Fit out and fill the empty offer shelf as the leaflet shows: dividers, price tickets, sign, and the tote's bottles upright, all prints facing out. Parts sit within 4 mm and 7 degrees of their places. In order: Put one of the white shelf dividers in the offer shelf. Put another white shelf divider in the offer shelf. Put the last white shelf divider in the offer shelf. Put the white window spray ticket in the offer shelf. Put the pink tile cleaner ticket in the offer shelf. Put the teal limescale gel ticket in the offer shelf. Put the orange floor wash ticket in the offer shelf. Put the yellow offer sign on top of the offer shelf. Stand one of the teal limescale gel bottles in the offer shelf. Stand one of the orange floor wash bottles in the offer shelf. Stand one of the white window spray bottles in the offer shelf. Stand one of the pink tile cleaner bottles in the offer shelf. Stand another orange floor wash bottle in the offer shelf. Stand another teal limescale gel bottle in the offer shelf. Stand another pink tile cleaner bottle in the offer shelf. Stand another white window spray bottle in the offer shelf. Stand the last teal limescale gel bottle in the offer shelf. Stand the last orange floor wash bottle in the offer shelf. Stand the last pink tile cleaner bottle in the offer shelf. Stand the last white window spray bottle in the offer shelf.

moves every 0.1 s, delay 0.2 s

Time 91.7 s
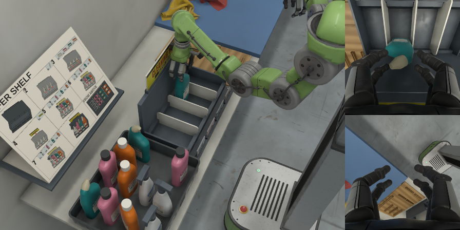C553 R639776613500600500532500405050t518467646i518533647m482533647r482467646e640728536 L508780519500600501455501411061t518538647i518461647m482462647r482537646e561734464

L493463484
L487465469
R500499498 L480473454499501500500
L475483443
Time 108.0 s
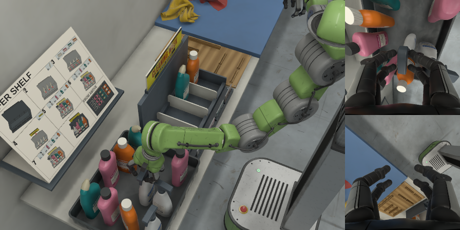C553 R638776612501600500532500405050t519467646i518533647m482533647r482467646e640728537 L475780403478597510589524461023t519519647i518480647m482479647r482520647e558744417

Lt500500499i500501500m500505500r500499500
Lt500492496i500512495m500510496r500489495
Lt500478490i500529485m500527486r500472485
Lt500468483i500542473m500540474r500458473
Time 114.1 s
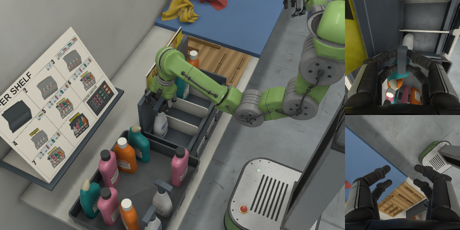C553 R639776612500600500532500405050t518467646i518533647m482533647r482467646e640729537 L486776472484598510589519458015t519514646i518484646m482484645r482515646e563744441

L502494498t500501500i500499500m500499500r500501500
L503484496t500502499i500499499m500499499r500502499
L504472493499497500500t500506500i500495500m500495500r500505500
L503467487499493499500t500512500i500489500m500488500r500512500
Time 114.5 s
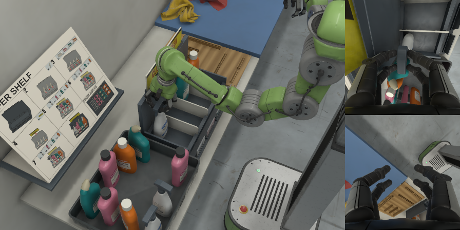C553 R639776612500600500532500405050t519467646i518533647m482533647r482467646e640729537 L487776472484598510589519458020t519517646i518481647m482481646r482517647e563744441

L498468474499483497500t500516501i500485500m500484501r500516501
L492474461499474496500t500515500i500485499m500485500r500516500
L485485450499469495500i500490500
L481496445499468495500m500495500
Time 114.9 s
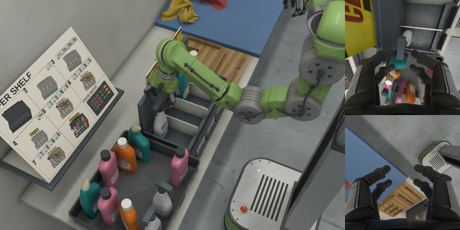C553 R639776612500600500532500405050t519467646i518533647m482533647r482467646e640729537 L487764467484598507593517468040t519528646i518472647m482472646r482527647e561739440

L478505444499467495500i500498500
L477511445499467495500
L477514446500467495500
L478515448501468496500
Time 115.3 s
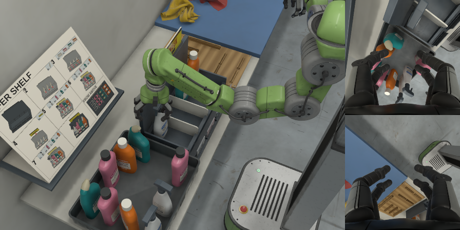C553 R639776612500600500532500405050t518467646i518533647m482533647r482467646e640729537 L480761446490599500599510512059t519538646i518462647m482462647r482538646e554734435

L479516452501470497500
L482514458501474497500
L487511469501480498500
L492507479501487500500
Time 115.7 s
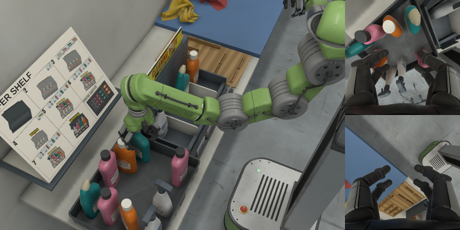C553 R638776612500600500532500405050t518467646i518533647m482533647r482467646e640729537 L471767427497600498586503550060t519538646i518462647m482462647r482538646e543733427

L496503490500494501500
hold
hold
hold
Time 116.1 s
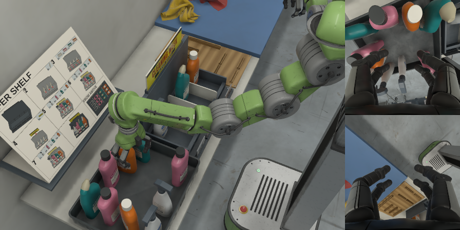C553 R638776612500600500532500405050t519467646i518533647m482533647r482467646e640729537 L466771415500600500570500571060t519538646i518462647m482462647r482538646e538732422

hold
hold
hold
hold
hold
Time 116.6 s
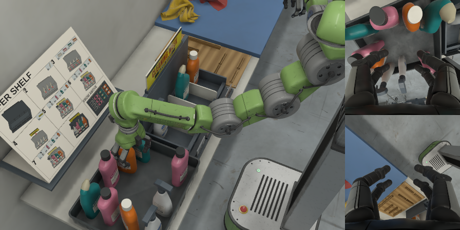C553 R638776612501600500532500405050t519467646i518533647m482533647r482467646e640729537 L465771415500600499571500571060t519538646i518462647m482462647r482538646e539733422

B501503500
B503513500
B505527500
B506540501
B507549501
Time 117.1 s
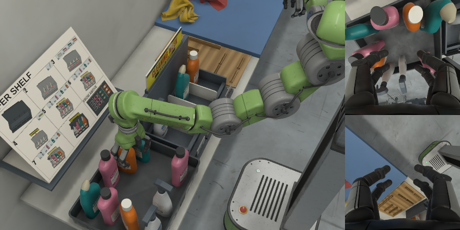C553 R638777612500600500532500405050t519467646i518533647m482533647r482467646e638729535 L465771414500600499571501571060t519538646i518462647m482462647r482538646e537733421

B508554501
B508553501
B507547501
B506536501
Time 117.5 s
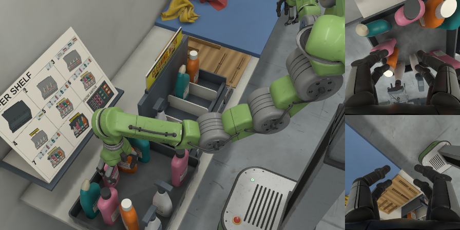C553 R626776595501600500533500405050t518467646i518533647m482533647r482467646e628729519 L454771397500600499570500571060t519538646i518462647m482462647r482538646e527732405

B504523500
L505496506
hold
hold
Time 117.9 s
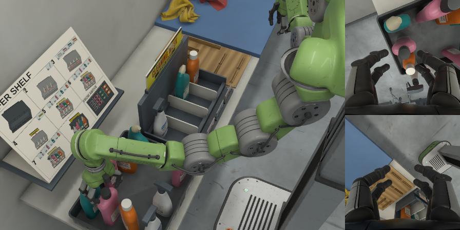C553 R616775581501600501533500406050t518467646i518533647m482533647r482467646e618729507 L444772383500600500570500571060t519538646i518462647m482462647r482538646e518733392

L502498500
hold
hold
hold
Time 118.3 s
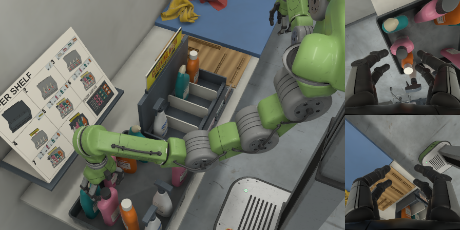C553 R618777583500600500533500406050t519467646i518533647m482533647r482467646e619729506 L445771385500600499570501571060t519538646i518462647m482462647r482538646e518733392

hold
hold
hold
L503504502t500496500i500504500m500504500r500496500
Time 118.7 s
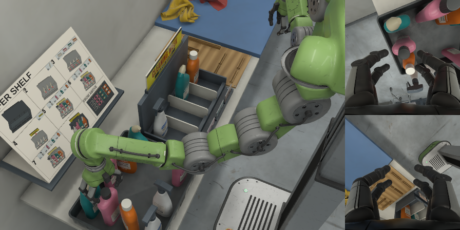C553 R617776581501600500533500406050t518467646i518533647m482533647r482467646e618729506 L444772384500600500570500571060t519538646i518462647m482462647r482538646e518733392

L503511502500499500500t500491500i500509500m500510500r500491500
L502519502t500488500i500512500m500512500r500488500
L501522501501499500500t500489500i500512500m500512500r500488500
L502520500t500489500i500512500m500512500r500488500
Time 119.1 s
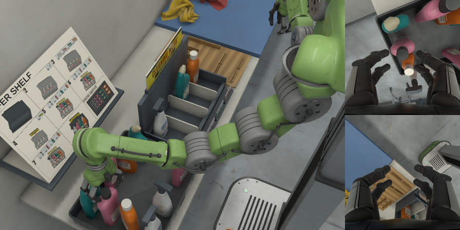C553 R617776582500600500533500406050t519467646i518533647m482533647r482467646e618729506 L445773385500600499570500571053t519534646i518465647m482465647r482535647e519734392

L502514500t500489500i500512500m500512500r500488500
L501507500t500489500i500512500m500512500r500488500
Lt500498500i500505499m500505499r500496499
Lt500495497i500511495m500510495r500490495
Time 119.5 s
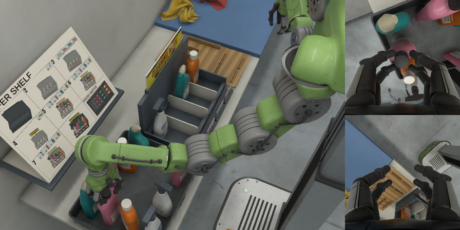C553 R617776582501600500533500406050t518467646i518533647m482533647r482467646e618729506 L445782385500600500569499572024t519519646i518480647m482480647r482520647e520737392

Lt500491495i500516492m500516492r500484492
Lr500485493
Lt499489496i500516493m500515494r500484493
Lr500484493
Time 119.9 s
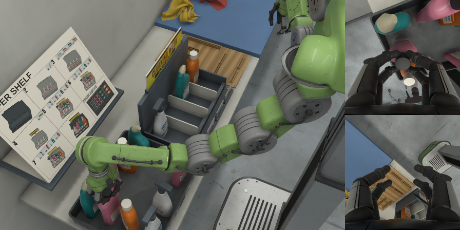C553 R617776582500600500533500406050t519467646i518533647m482533647r482467646e618729506 L445783385500600500569500572010t519513645i518488645m482489644r482512644e520737392

Li500516493r500483493
Li500517493m500515494
Lt500490495i500517492m500516492r500483492
L502497499t500489495i500518491m500517492
Lr500482491
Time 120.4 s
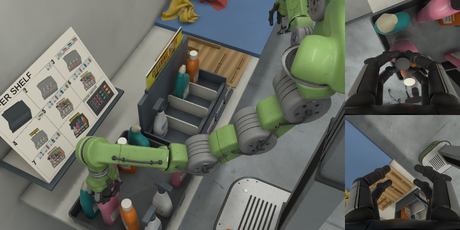C553 R617776582501600500533500406050t519467646i518533647m482533647r482467646e618729506 L445783385500600500569500572008t519512645i518489645m482489644r482511645e520737392

L502497499i500519491m500517492r500481491
Lt499488495
Li500520490r500480490
L501497500m500518492
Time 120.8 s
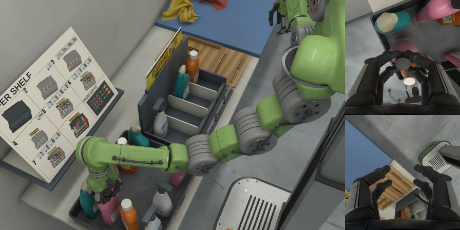C553 R617776582501600500533500406050t518467646i518533647m482533647r482467646e618729506 L445782385500600500569500572007t519512644i518489645m482490644r482511645e521737392

L501492501t499487494i500521489m500518491r500479489
L502483501500501500500i500522489m500519491
L506473507500509501500m500519490r500478489
L512464517500520501500i500522488
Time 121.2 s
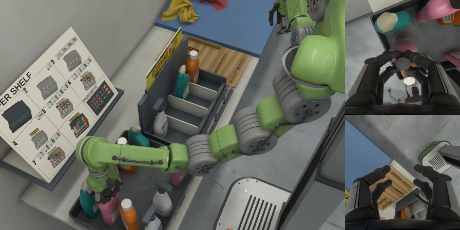C553 R617776582501600500533500406050t518467646i518533647m482533647r482467646e618729506 L446782385500600500569500572007t520511645i518489645m482491644r482511644e520737392

L518464528500530500500
L523469533499535499500
L528476537499538499500
L534481540500539499500
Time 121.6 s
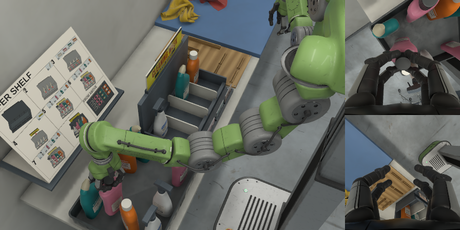C553 R617776582501600500533500406050t519467646i518533647m482533647r482467646e618729506 L449769391499600500585501553007t520511645i518489645m482491644r482510644e522734395

L539487544500540499500
L542492545500541499500
L542496545500541499500
L540500546500541498500
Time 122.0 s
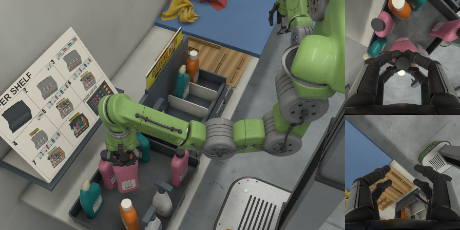C553 R617776582501600500533500406050t519467646i518533647m482533647r482467646e618729506 L462762407499600499600501501007t520511645i518489645m482491644r482510644e535728401

L539502547500541498500
L537502547500541499500
L536500548501541499500t498487493i501523488m501518491r501479489
L535496550501542499500
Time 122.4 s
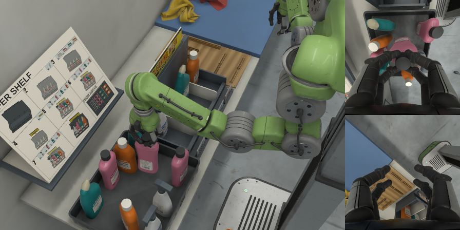C553 R617776582501600500533500406050t519467646i518533647m482533647r482467646e618729506 L479761426499600499584500446007t520511645i518489645m482491644r482510644e548727406

L533491553500541499500
L530486555500541499500
Re500501500 L526483558500541499500e499479520
L520482560501540499500
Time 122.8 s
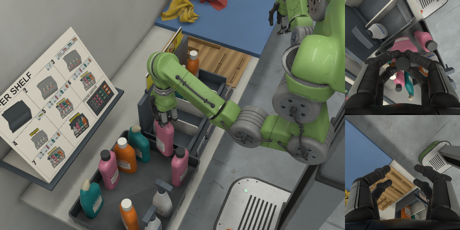C553 R617776582501600500533500406050t519467646i518533647m482533647r482467646e618729506 L493760446499600499541500409007t520511644i518489645m482491644r482510644e555725410

L513483562501540499500
L506485563501540499500
L501490561501538500500
L498498555501534500500
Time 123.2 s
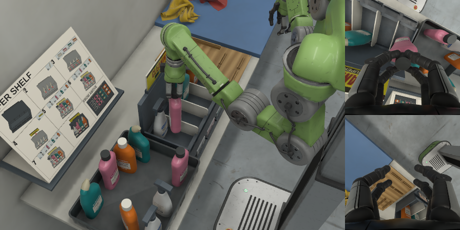C553 R617776582501600500533500406050t518467646i518533647m482533647r482467646e618729506 L501754471500600499485499401007t520511644i518489645m482491644r482510644e553717421

L497506543502527500500
L498512526502517501500i501523488m501518491r501479489
L499512510502508501500i501523488m501518491r501479489
L500507501i501523488m501518491r501479489
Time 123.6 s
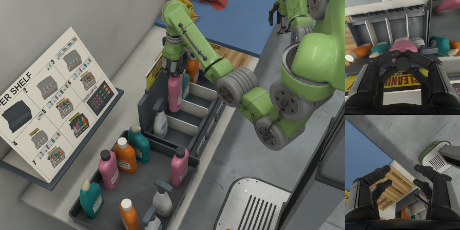C553 R617776582501600500533500406050t518467646i518533647m482533647r482467646e618729506 L501754494501600498441499419007t520511644i518489645m482491644r482510644e546712436

Li501523488m501518491r501479489
Li501523488m501517491r501479489
Li501523488m501517491r501479489
Lt498487494i501523488m501517491r501479489
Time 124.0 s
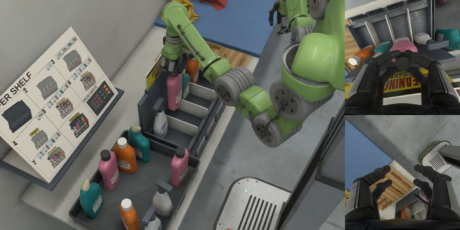C553 R617776582500600500533500406050t518467646i518533647m482533647r482467646e618729506 L501758497500600500435500424007t520511644i518489645m482491644r482510644e546714438

Li501523488m502517491r501479489
L500499498i501523488m502517491r502479489
L499499497i502523488m502517491r502479489
Li502523488m502517491r502479489
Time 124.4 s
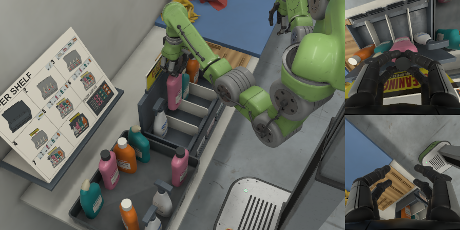C553 R617776582500600500533500406050t519467646i518533647m482533647r482467646e618729506 L500758497500600500435500424007t520511644i518489645m482491644r482510644e546714438

Li502523488m502517491r502479489
L501498499i502523487m502517491r502479489
Li502523487m502517491r502479489
L500503499i502523488m502517492r502479489
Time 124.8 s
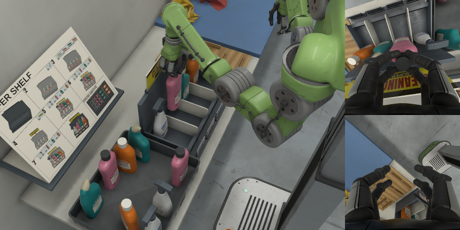C553 R617776582500600500533500406050t519467646i518533647m482533647r482467646e618729506 L500758497500600500435500424007t519511645i518489645m482491644r482510644e546714438

L498509499i502523488m502517492r502479489
L496518499500499500500i502523488m502517492r502479489
L496525500i502523487m502517491r502479489
L496530499501498500500i502523487m502517491r502479489
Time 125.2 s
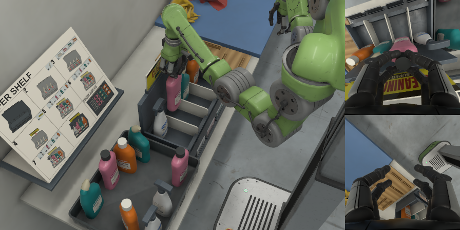C553 R617776582500600500533500406050t518467646i518533647m482533647r482467646e618729506 L500760497500600500435500424007t519511645i518489645m482491644r482510644e545716438

L497530499i502523488m502517491r502479489
L498524499i502523488m502517492r502479489
L499518499500499500500i502523488m502517492r502479489
L500511499i502523488m502517492r502479489
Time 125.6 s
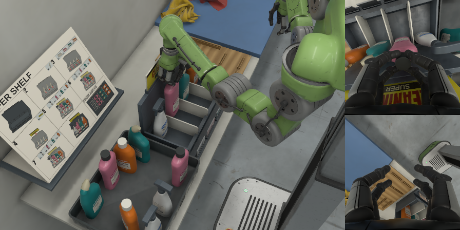C553 R617776582500600500533500406050t519467646i518533647m482533647r482467646e618729506 L498772498500600500437500422007t519511645i518489645m482491644r482510644e545722438

L501508499i502523487m502517491r502479489
L501504498i502523487m502517491r502479489
Li502523487m502517491r502479489
Li502523488m502517492r502479489
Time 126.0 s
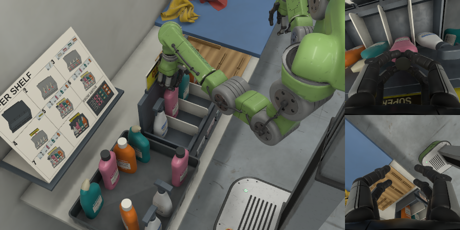C553 R617776582500600500533500406050t518467646i518533647m482533647r482467646e618729506 L497778498500600500438500422007t519511645i518489645m482491644r482510644e545725438

Li502523488m502517492r502479489
L500501499t499489495i502520490m502515493r502482491
Lt499495498i501509497m501506498r501492497
L500502498t500501500i500499500m500499500r500501500
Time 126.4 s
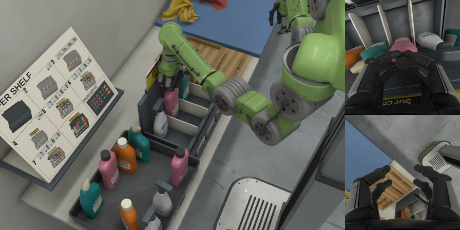C553 R617776582500600500533500406050t518467646i518533647m482533647r482467646e618729506 L497779498500600500438500422007t519511645i518489645m482491644r482510644e545725438

hold
Lt500502500i500499500m500499500r500502500
L501494498t499503500i500498500m500498500r500502500
L501484498t499505500i500496500m500495500r500505500
L500472494500502501500t499513501i500488500m500484501r500514501
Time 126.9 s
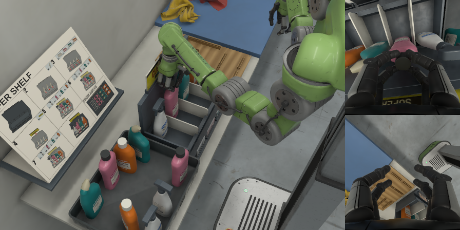C553 R617776582500600500533500406050t518467646i518533647m482533647r482467646e618729506 L497779498500600500438500422010t520513645i518487645m482490645r482512644e544725438

L501465487500505500500t499521501i500480500m500476501r500520501
L500464472500511500500t499520501i500478501m500476501r500521502
L498466456500518500500t500511501i500486501m500486501r500514501
L495474444500523500500
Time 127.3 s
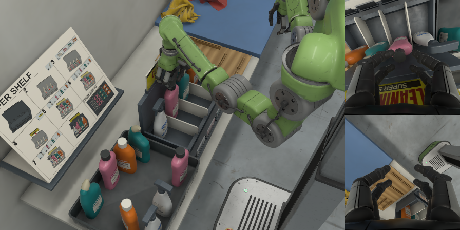C553 R617776582500600500533500406050t518467646i518533647m482533647r482467646e618729506 L497767495500600500434500425043t519531646i518472646m482471646r482528646e545722436

L491480439499525499500i500499500
L487488438498526499500
L483494438498527500500e504498473
Re500501501 L481500438499527500500e502509476
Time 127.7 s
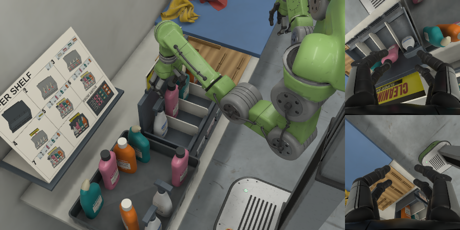C553 R617776582500600500533500406050t519467646i518533647m482533647r482467646e618729506 L494757473499600501414500449060t519538647i518462646m482462647r482538646e549717424

Re500499500 L480502438499527500500e499512479
Re500497500 L480502438499528500500e498507480
L480503437499529500500e498503482
L481502437499528500500e497500483
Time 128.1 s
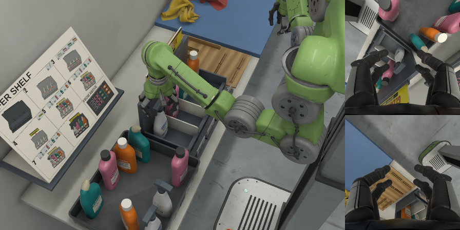C553 R617776582500600500533500406050t519467646i518533647m482533647r482467646e618729506 L487757451499600501402500480060t519538647i518462646m482462647r482538646e550719413

Re500499500 L481502437499528500500e494501484
L481501438499527500500e492500484
L480501438499527501500e490497484
L481503438499527501500e489497484
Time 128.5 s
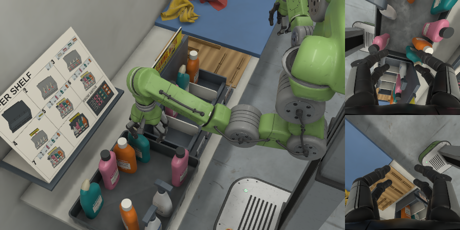C553 R617776582500600500533500406050t519467646i518533647m482533647r482467646e618728506 L478758423500600501403500525060t519538647i518462646m482462647r482538646e549720405

L481506438499527501500e486499483
L481512440499527500500e485500483
L481517442499528501500
L484524448499527501500
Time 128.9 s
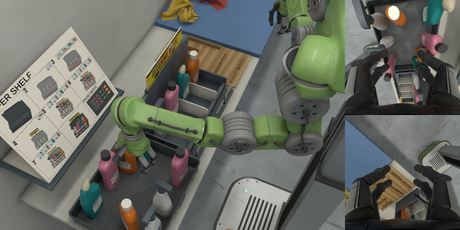C553 R617776582500600500533500406050t519467646i518533647m482533647r482467646e618728506 L470759402500600501417499556060t519538647i518462646m482462647r482538646e544719399

L487529457499524501500
L491528471499517501500
L495522484499509501500
L499513494499504502500
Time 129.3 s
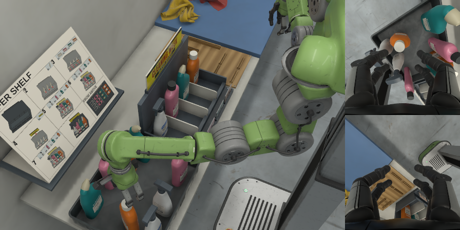C553 R617776582500600500533500406050t519467646i518533647m482533647r482467646e618728506 L463770379501600501446500584060t519538647i518462646m482462647r482538646e538720392

L501505498
L501500500500500501500
hold
hold
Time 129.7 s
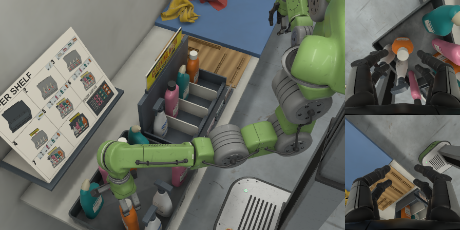C553 R617776582500600500533500406050t519467646i518533647m482533647r482467646e618728506 L461775376500600500451500587060t519538647i518462646m482462647r482538646e537722390

hold
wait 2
L502500500
hold
hold
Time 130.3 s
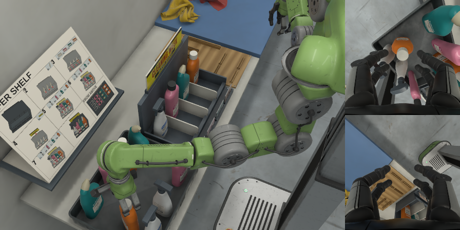C553 R617776582501600500533500406050t518467646i518533647m482533647r482467646e618728506 L461775377500600500450500587060t519538647i518462646m482462647r482538646e537722390

hold
L502505500t500495500i500504500m500505500r500496500
L503511501500499500500t500490500i500510500m500510500r500490500
L503519501t500488500i500512500m500512500r500488500
L502522501500499500500t500488500i500512500m500512500r500488500
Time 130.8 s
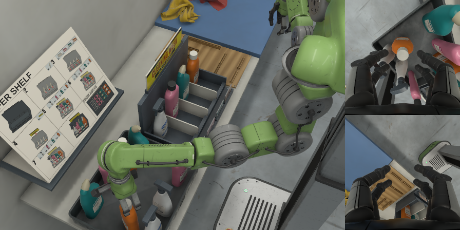C553 R617776582500600500533500406050t519467646i518533647m482533647r482467646e618728506 L462776377500600500450500587058t519537647i518463646m482462647r482537646e537723390

L501520500t500487500i500512500m500513500r500488500
L501514500t500487500i500512500m500513500r500488500
L501507500t500494500i500512500m500512500r500488500
Lt500499500i500505500m500506500r500495500
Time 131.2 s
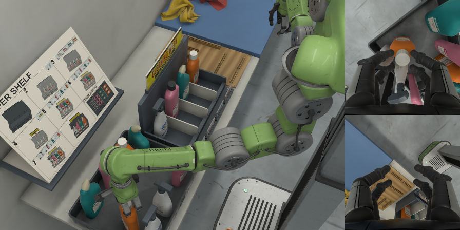C553 R617776582500600500533500406050t519467646i518533647m482533647r482467646e618728506 L462784377500600500449500586029t519521647i518477647m482477647r482523647e538727391

Li500505500m500505500r500495500
Lt500493498i500505498m500506498r500495498
Lt500486495i500516493m500516492r500484493
Lt499484493i500519490m500519490r500481490
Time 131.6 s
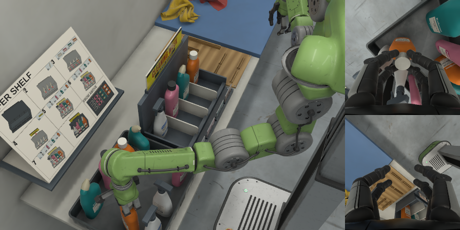C553 R617776582501600500533500406050t518467646i518533647m482533647r482467646e618728506 L462786377500600500449500586015t519516647i518485647m482486647r482515647e538728391

Li500520491r500484493
Lt499486494m500517492r500484493
hold
hold
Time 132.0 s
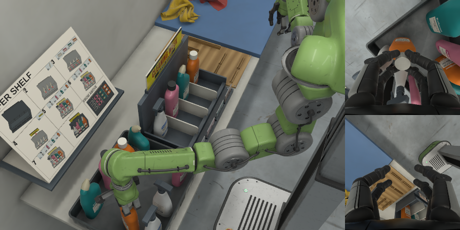C553 R617776582501600500533500406050t518467646i518533647m482533647r482467646e618728506 L462786377500600500449500586008t519512646i518487646m482491645r482510645e538728391

hold
L501497499
hold
Lt499488495i500518492m500515493r500485493
L501498500
Li500517493r500486494
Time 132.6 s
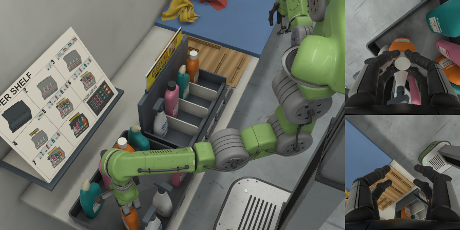C553 R617776582501600500533500406050t518467646i518533647m482533647r482467646e618728506 L462786377500600500449500586008t520511646i518487646m482491645r482510645e538728391

L501493501t499489495i500516493m500514494r500487494
L501483501m500513494
L504472508500496500500r500488494
L508462521500489500500m500514494r500487494
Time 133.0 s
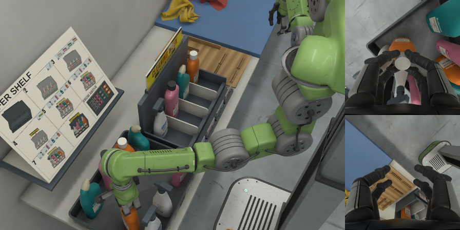C553 R617776582501600500533500406050t518467646i518533647m482533647r482467646e618728506 L462786377500600500449500586008t520511646i518487646m482491645r482510645e538728391

L513460536500483500500t499488495i500518492m500516493r500485493
L517462547500479500500t499486494i500520491m500517492r500483492
L522470554500477499500t499486493i500521490m500518491r500482491
L524477557500476499500i500520491r500483492
